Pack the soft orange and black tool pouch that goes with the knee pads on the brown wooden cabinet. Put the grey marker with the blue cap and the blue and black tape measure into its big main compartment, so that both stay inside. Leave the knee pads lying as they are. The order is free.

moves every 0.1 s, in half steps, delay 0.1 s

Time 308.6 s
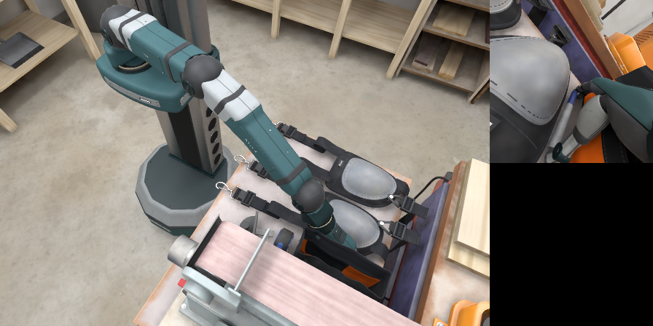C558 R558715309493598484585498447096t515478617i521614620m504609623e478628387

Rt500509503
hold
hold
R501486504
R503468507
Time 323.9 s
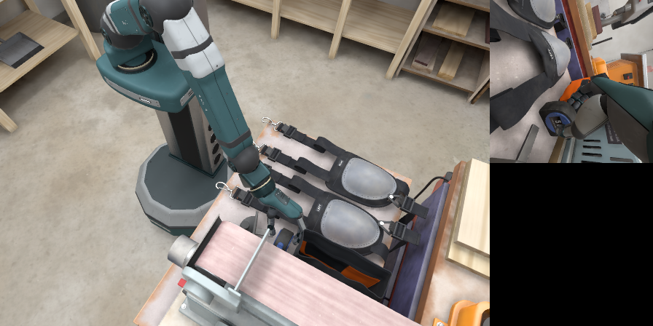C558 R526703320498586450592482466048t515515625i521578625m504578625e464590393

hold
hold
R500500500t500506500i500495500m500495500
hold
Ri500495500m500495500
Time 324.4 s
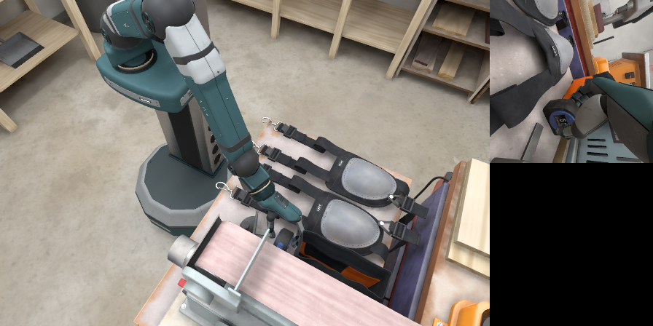C558 R526705319498586449592482466043t515518625i521575625m504576625e465592392

Rt500505500i500495500m500495500
Rt500505500i500495500m500495500
Rt500505500i500494500m500495500
Rt500506500i500501500m500495500
Rt500506498i500496499m500498499
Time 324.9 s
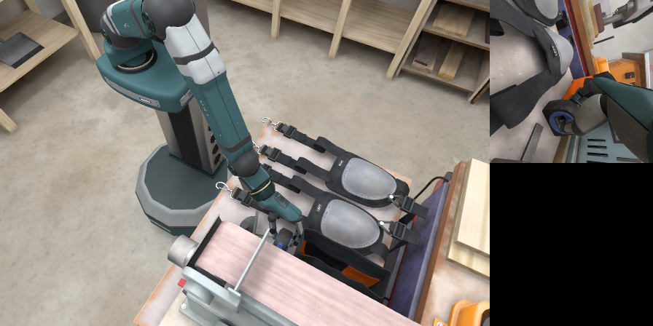C558 R526705319498586449592482466031t515524625i521569626m504569626e465592392

Rt501519495i500487497m500494498
Rt503530489i499479494m500490496
Rt503533488i499478493m500489496
Rt503533487m500489496
Ri499478492
hold
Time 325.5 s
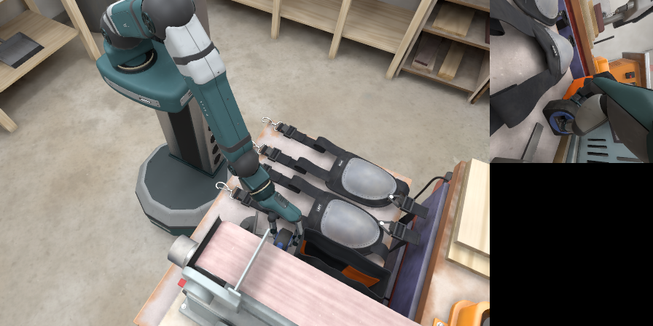C558 R526705319497586450592483466027t515527624i521568625m504568625e465592392

hold
R498484505
R498464512
R496440517
R496422521502500499500
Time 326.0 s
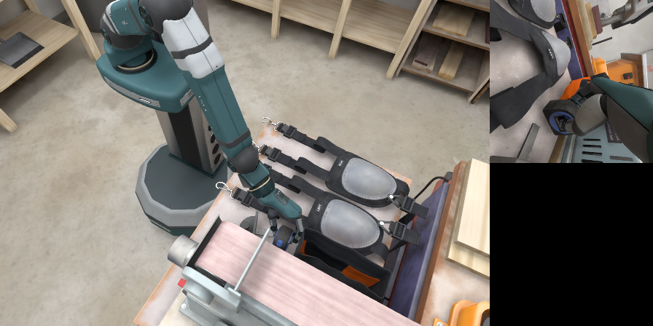C558 R526701321498586450592482466026t515527624i520568625m504568625e464590393

R496410517505504496500
R496404510508508493500
R494404507513512489500
R494402502514516486500
R497402499516518485500
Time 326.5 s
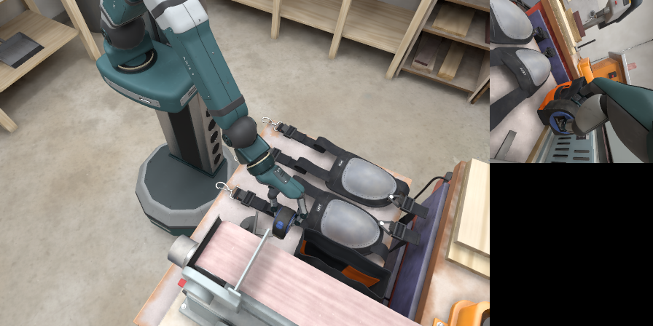C558 R525678324500590456589479459026t515527624i520568625m504568625e456575403

R500402494516518485500
R517412483517518484500
R536426471517518483500
R555456459516514485500
R565482453512512487500
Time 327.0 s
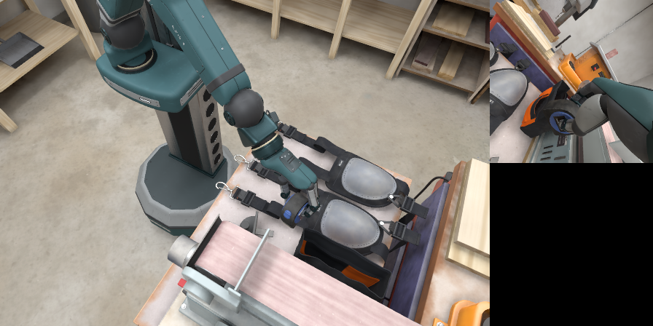C558 R530657320508595469577475442026t515527624i520568625m504568625e450569408

R569498451510510487500
R571502450510510487500
R571504450509508490500
R571504450509508490500
R569504451508508488500
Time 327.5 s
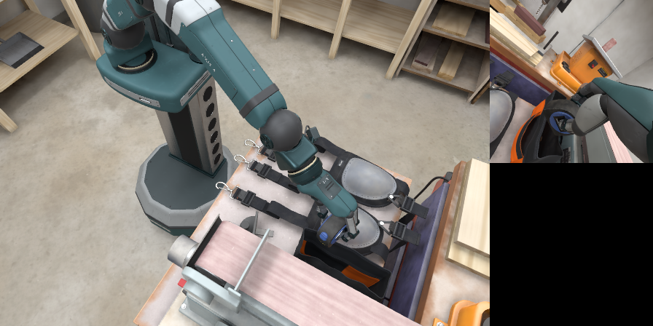C558 R548657308514597478569475433026t515526624i520568625m504568625e461582398

R566502454508508488500
R552502464505506491500
R537502474504504494500
R519500488
hold
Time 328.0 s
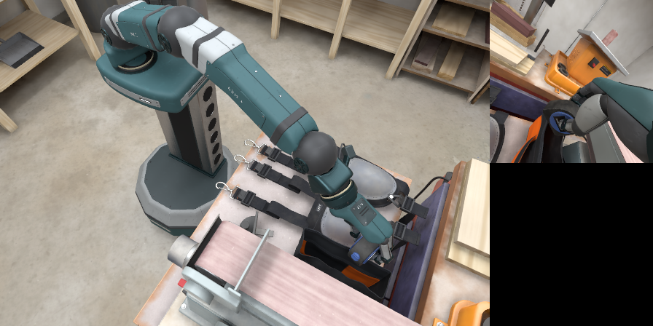C558 R562658298519597484563475427026t515526624i520568625m504568625e470601390

hold
R498498501499500498500
hold
hold
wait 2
R498496501
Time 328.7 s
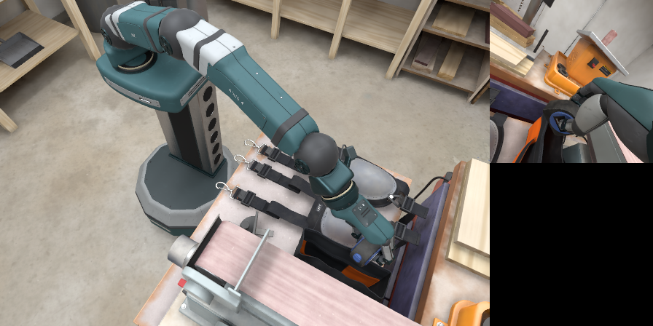C558 R562658298520597483563474427026t515526624i520568625m504568625e471603389

hold
Rt502532487
R500496500
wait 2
R500510496500500500500
R500524489
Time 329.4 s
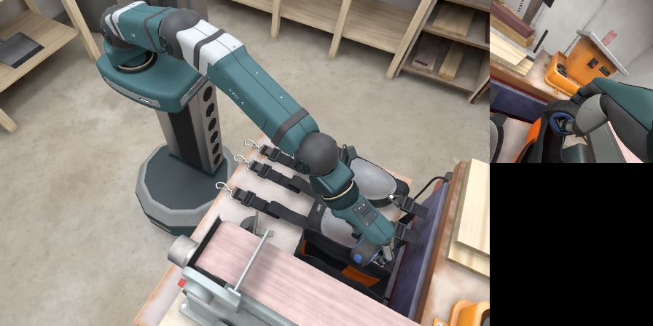C558 R562658298520597483563474427026t514526624i520568625m504568625e471603389

R500534483500502500500
R499532481
R494526479500502500500
R488516475500504500500
R485512474
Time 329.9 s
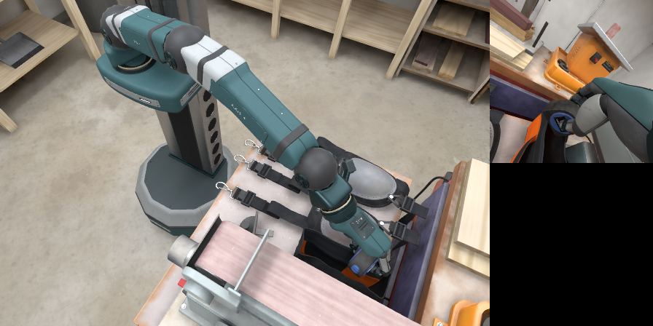C558 R562665294520597483562475426026t514526624i520568625m504568625e472611386

R483510474499504498500
R486510475499504498500
R486512475500504500500
R487516479
R490520485
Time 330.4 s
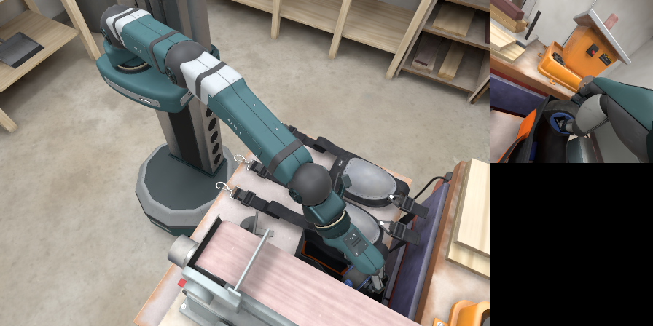C558 R559669287519597483559474424026t514526624i520568625m504568625e471618383

R494526496499500503500
R496532506498496505500
R494540513498492512500
R491542516498488518500
R488546520500484522500
